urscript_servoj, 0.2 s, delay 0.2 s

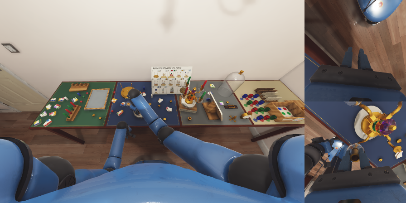R joints -37 33 70 0 -103 163, 518 110 958, 0 -1 -100, 81 -59 0, 26. L joints 0 -6 86 0 -80 49, 388 216 752, 0 0 -100, -75 66 0, 21. Torso joints 766. Base. Head -1 54. Camera 103 -1 1681, 58 -1 -81, -1 -100 0
servoj([-0.6408, 0.5763, 1.2223, -0.0029, -1.8033, 2.8453]) # right
rq_move(184) # right
servoj([-0.0008, -0.0987, 1.5027, -0.0017, -1.4044, 0.8544]) # left
rq_move(198) # left
set_torso([0.766])
set_base([0.000, 0.000, 0.0000])
set_head([-0.0101, 0.9498])

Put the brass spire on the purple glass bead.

servoj([-0.6414, 0.5773, 1.2438, -0.0025, -1.8241, 2.8470]) # right
rq_move(143) # right
servoj([-0.0175, -0.1081, 1.5387, -0.0063, -1.4350, 0.8280]) # left
set_base([0.000, 0.000, 0.0001])
